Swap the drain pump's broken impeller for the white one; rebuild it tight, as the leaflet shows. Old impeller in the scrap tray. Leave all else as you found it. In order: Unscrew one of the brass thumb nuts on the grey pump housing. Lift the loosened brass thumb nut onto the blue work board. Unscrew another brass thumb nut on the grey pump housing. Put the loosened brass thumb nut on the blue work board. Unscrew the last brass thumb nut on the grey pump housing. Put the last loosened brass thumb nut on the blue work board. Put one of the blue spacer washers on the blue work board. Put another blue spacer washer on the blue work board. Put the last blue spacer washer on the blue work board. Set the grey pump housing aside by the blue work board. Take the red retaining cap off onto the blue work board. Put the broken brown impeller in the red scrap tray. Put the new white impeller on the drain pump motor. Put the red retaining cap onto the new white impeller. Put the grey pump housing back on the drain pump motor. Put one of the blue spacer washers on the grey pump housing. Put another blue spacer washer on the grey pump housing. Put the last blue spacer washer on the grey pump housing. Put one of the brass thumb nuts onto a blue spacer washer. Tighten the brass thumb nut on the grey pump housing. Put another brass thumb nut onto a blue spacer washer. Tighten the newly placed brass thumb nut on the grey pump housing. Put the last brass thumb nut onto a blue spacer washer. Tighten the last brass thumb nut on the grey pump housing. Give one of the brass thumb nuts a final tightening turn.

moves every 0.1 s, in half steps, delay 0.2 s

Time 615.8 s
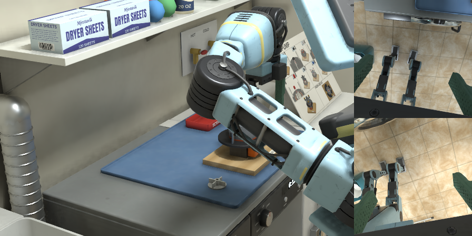C520 R627611625500600499566500575110e702575627 L548624591500600499565500576110e514585524

hold
B500499501
B500496505
B500492511
B500489516
B500485521
B501481525
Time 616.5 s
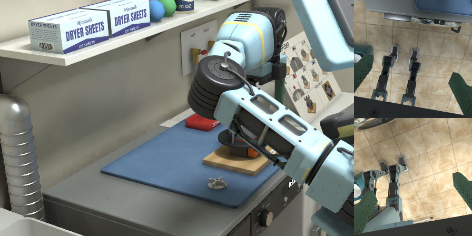C520 R626611625500600500565500576110e701575629 L548624590500600499564500577110e515585523

B501478530
B501475534
B501472538
B501470541
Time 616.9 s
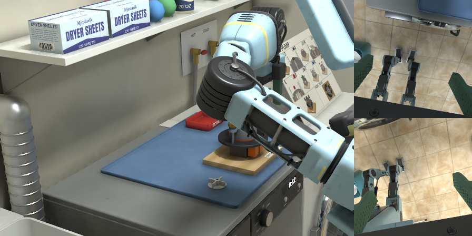C520 R623611631500600500559500581110e697575640 L547624591500600499558500581110e520585521

B502468545
B502466547
B502464549
B502463551
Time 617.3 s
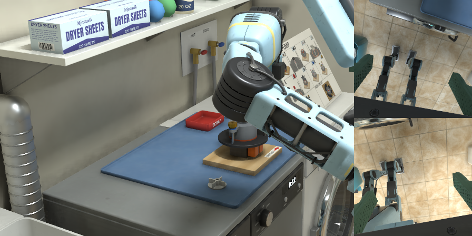C520 R617611640500600500548500588110e689575659 L547624590500600500547500588110e528585518

B502462553
B502462553
B502462553
B502462552
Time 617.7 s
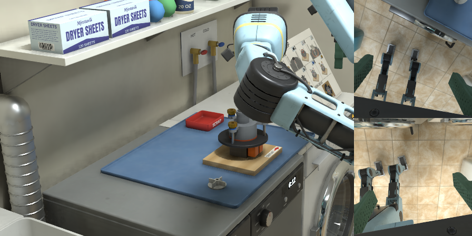C520 R607611651500600500534500594110e676575680 L546624590500600500533500594110e538585516

B502463551
B502464550
B502465548
B501467545
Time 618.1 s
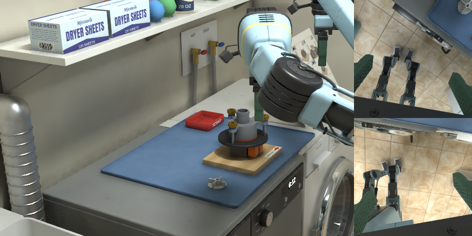C520 R596611659500600500519500598110e659575699 L544624590500600500518500598110e549585515

B501469542
B501472539
B501474535
B501477531
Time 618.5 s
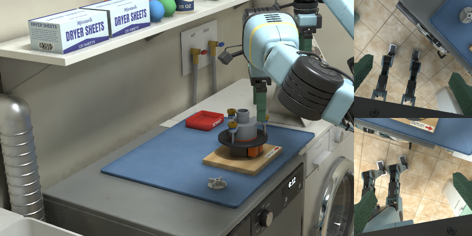C520 R585611665500600500505500600110e642575713 L544624590500600500504500600110e559585516

B501481527
B501484522
B500488517
B500491512
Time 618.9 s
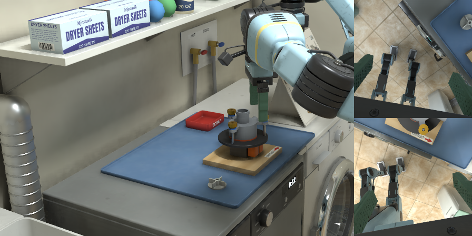C520 R577611668500600500496501600110e629575722 L543624590501600500495500600110e565585517

B500495507
hold
hold
hold
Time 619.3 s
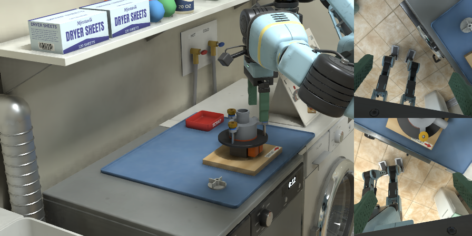C520 R573611670500600499491501600110e623575725 L543624589501600500490500600110e568585518

hold
hold
hold
hold
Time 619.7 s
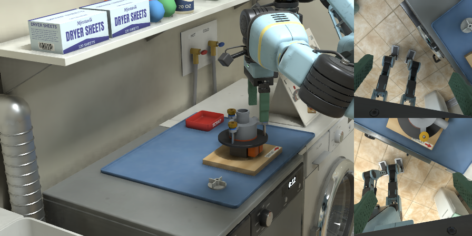C520 R573611669500600500491500600110e623575725 L543624589501600500490500600110e568585518

R497510503500536500500
R493520504501570501500
R492526506501584501500
R492528506500586500460
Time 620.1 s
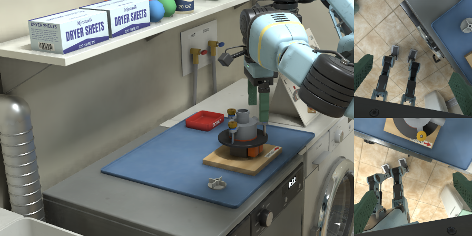C520 R573612670500600500502500600110e624575725 L543624589501600500490500600110e568585518

R492528506500586500460e521480487
R490528507500588500460e523474481
R492528506500592500460e522472479
R492528506499594501466e520468475
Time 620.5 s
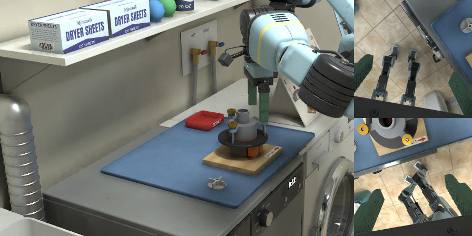C520 R571619671500600500568499574081e627571723 L543624589501600500490500600110e568585518

R492528506500596503500
R492528506501598501500e508480480
R492528506500598500500e502484483
R490528507499598501500e500488489
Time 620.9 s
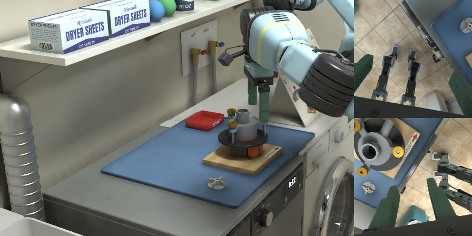C520 R569625673500600500599500510040e632564717 L543624589501600500490500600110e568584518

R490526507501598501500e500484486
R492526506500600500500e493492490
R492526506500600500500e490500502
R492528506499600501500e489502503
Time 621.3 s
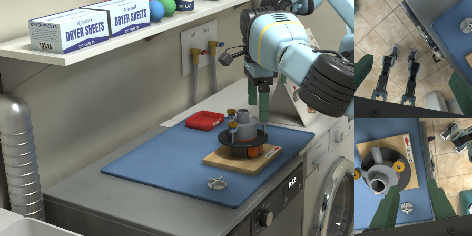C520 R567632674500600500580500440040e631561714 L543624589501600500490500600110e568585518

R493528507501600501500e487504505
R493526507501600501500e487502502
R492526506500598500500e483512512
R492528506500598500500e483512512
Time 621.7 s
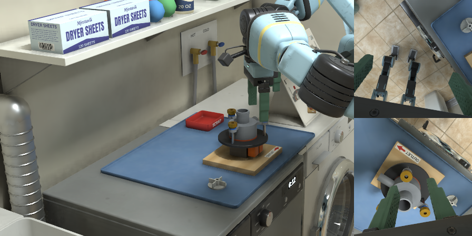C520 R565638675500600500517500401040e629561714 L543624589501600500490500600110e568585518

R490530507500598500500e481522518
R490528507501596501500e483514512
R490528505500594503500e485508508
R492528506500592500500e484500499
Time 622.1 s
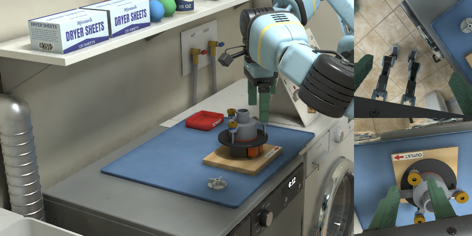C520 R563644677501600500446500416040e625564716 L543624589501600500490500600110e568585518

R492528506500590500500e483504501
R492528506500586500500e484498496
R492526506501584501500e484500499
R492526506501584501500e483498495
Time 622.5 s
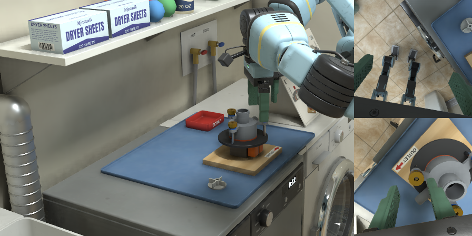C520 R561650678500600500405500469040e621565717 L543624589501600500490500600110e568585518

R494518503500562500500e489500498
R499506501500528500500
hold
R500500500
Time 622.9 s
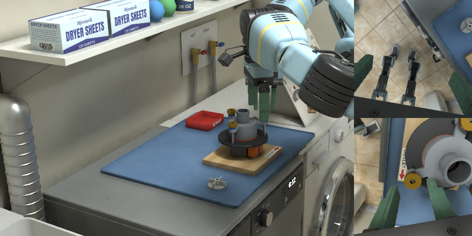C520 R560655679501600500402500518040e618565716 L543624589501600500490500600110e568585518

hold
R500506500500512500500
R501516499499530501500
R500526497499540501500
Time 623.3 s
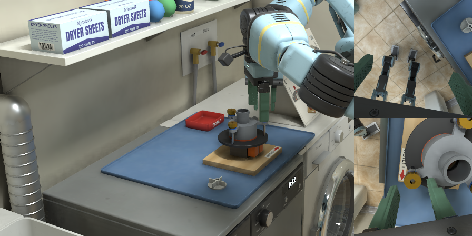C520 R560655679500600500402500522040e618565716 L543624589501600500490500600110e568585518

R499532499500542500500
R500530500500530500500
R500520500500512500460
R500510500
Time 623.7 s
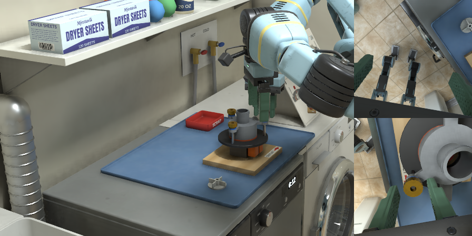C520 R560661679500600500412500548040e615562713 L543624589501600500490500600110e568585518

hold
hold
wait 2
R500502500500450500500
R500502500500400500500
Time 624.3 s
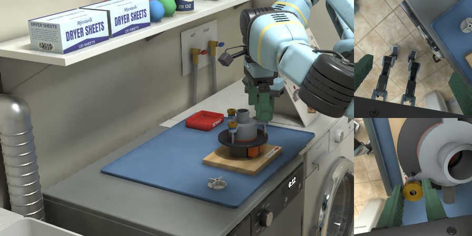C520 R560662679500600500414500551027e613562712 L543624589501600500490500600110e568585518

R500500500500382500500
R500500500500380500500
R500500500500380500500
R500500500500380500500
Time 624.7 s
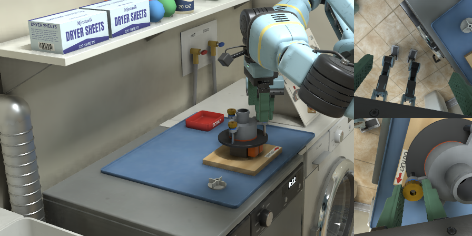C520 R560662679500600500400500495027e614568718 L543624589501600500490500600110e568585518

R500500500501380499500
R500500500501382499500
R500500500501382499500
R500500500501380499500
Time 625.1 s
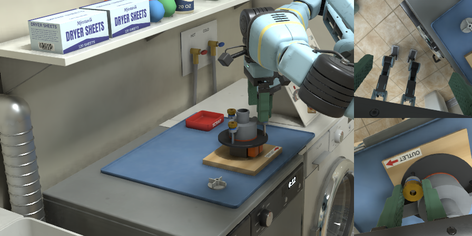C520 R560662679500600500442500418027e614579726 L543624589501600500490500600110e568585518

R499500499501380499500
R499500499501382499500
R499500499500382500500
R499500499500380500500
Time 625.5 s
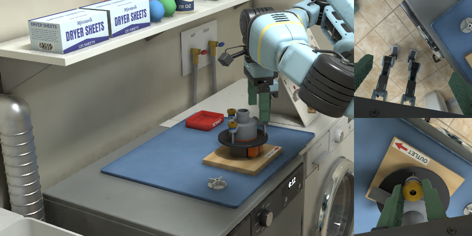C520 R560662679500600500528500404027e614587731 L543624589501600500490500600110e568585518

R499500499500380500500
R499500499500382500500
R499500499500382500500
R500500497500382500500
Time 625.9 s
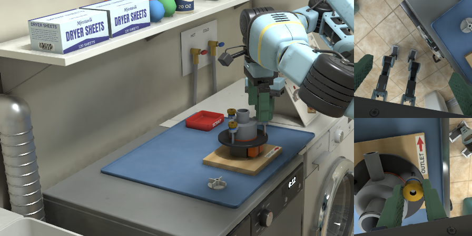C520 R560662679500600500592500462027e614595733 L543624589501600500490500600110e568585518

R500500497501380499500
R500500497501380499500
R501500499501380499500
R501500499500382497500
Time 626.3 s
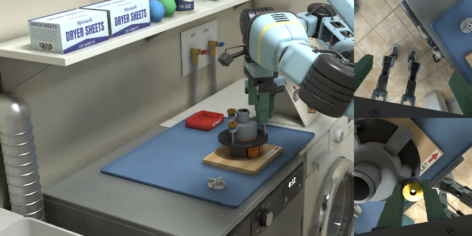C520 R560662679500600500588500548027e613599735 L543624589501600500490500600110e568585518

R501500499500382497500
R501500499501396499510
R501502499500480500500
R500502500500570500500
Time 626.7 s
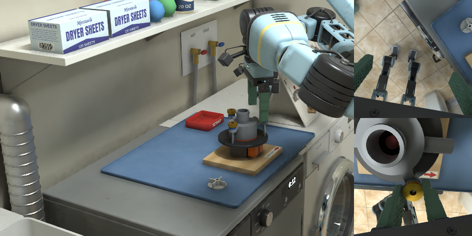C520 R560662679500600500517500598027e613603735 L543624589501600500490500600110e568585518

R500500500500612500500
R500500500500618500500
R500500500500618500500
R500500500500620500500
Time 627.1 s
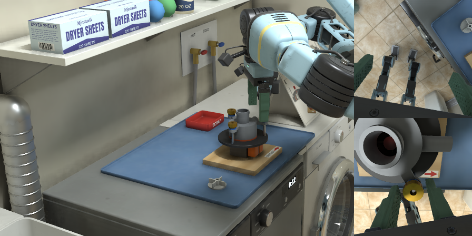C520 R560662679500600500544500590037e613601735 L543624589501600500490500600110e568585518

R500498500499620501500
R500500500499618501500
R500500500500618500500
R500500500500620500500
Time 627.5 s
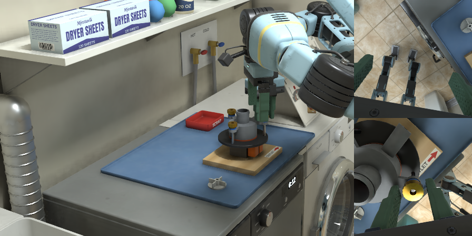C520 R560662679500600500598500522037e613597734 L543624589501600500490500600110e568585518

R500500500499620501500
R500500500500618500500
R500500500500618500500
R500500500500618500500
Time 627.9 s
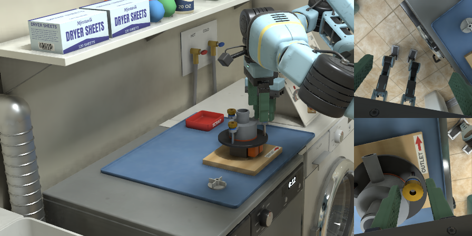C520 R560662679500600500578500437037e614592732 L543624589501600500490500600110e568585518

R500500500500618500500
R500500500500620500500
R500500500501620501500
R500498500500618503500
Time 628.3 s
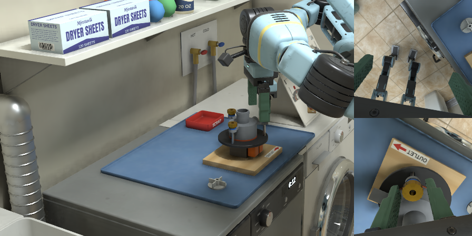C520 R560662679501600500500500400037e614585729 L543624589501600500490500600110e568585518

R501500499499618501500
R500500500500618500500
R500500500500618500500
R499500499500618500500
